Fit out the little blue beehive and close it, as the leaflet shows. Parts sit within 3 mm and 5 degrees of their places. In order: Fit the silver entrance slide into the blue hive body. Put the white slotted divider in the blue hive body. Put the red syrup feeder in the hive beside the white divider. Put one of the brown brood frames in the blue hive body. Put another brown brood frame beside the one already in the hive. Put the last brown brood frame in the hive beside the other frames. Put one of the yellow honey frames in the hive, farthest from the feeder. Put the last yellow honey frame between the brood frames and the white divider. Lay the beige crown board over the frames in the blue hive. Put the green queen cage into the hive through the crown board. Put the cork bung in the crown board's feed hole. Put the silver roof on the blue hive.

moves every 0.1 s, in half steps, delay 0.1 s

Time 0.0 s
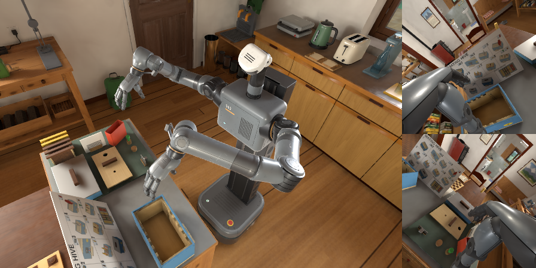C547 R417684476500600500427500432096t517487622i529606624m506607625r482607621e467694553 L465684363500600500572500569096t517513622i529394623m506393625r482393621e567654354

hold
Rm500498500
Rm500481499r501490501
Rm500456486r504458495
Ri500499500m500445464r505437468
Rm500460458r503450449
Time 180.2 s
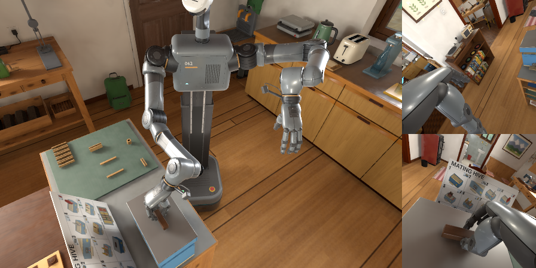C547 R463716346507598484405501468007t517529623i525560625m506545564r486543556e449683444 L576659397500600500490500599096t517513622i529394623m506393625r482393621e623621495

R498506501
hold
hold
hold
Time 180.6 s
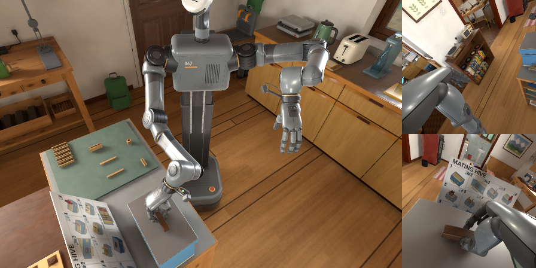C547 R463717346507598483405502468007t517529623i525560625m506545564r486543556e449684444 L576659397500600500490500599096t517513622i529394623m506393625r482393621e623621495

Rt504521493i498480491r500498501
hold
Rr500498501
Rt505521493r500498501
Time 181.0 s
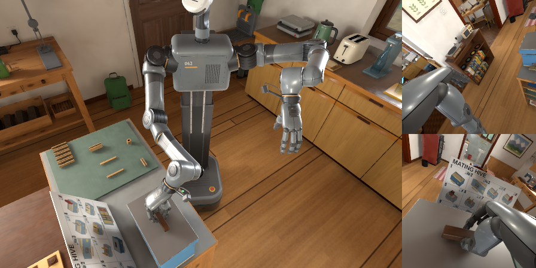C547 R463717346507598483405502468007t516529623i525560625m506545564r487541557e449684444 L576659397500600500490500599096t517513622i529394623m506393625r482393621e623621495

Rr500498501
Rr500498501
hold
hold
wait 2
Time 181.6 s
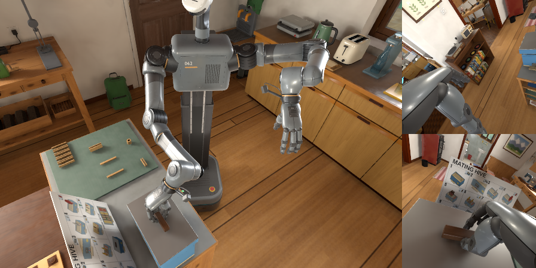C547 R463717346507598483405502468007t516529623i525560625m506545564r487538559e449684444 L576659397500600500490500599096t517513622i529394623m506393625r482393621e623621495

hold
R501494502
hold
hold
hold
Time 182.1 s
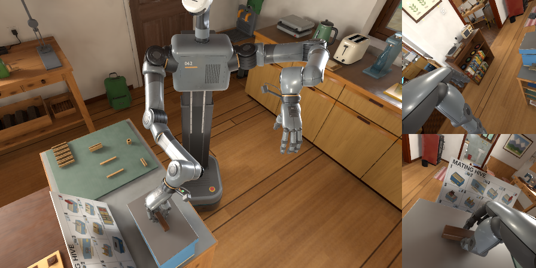C547 R463717346507598483405502468007t516529623i525560625m506545564r487538559e449684444 L576659397500600500490500599096t517513622i529394623m506393625r482393621e623621495

R498500501498502501500
R498504501498504501500
R498508501500502503500
R500508500
R500508500
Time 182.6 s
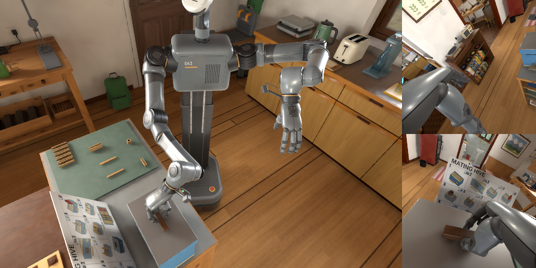C547 R463718346506598483405500470007t516529623i525560625m506545564r487538559e449684444 L576659397500600500490500599096t517513622i529394623m506393625r482393621e623621495

R498508501
R500508503
R500508503
R500508500
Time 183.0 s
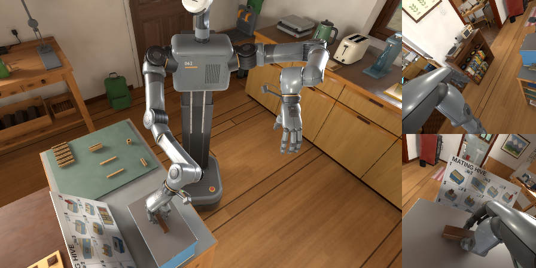C547 R463721346505598483405500470007t516529623i525560625m506545564r487538559e450684445 L576659397500600500490500599096t517513622i529394623m506393625r482393621e623621495

R500508500
R501508502
R500508503
R500508503
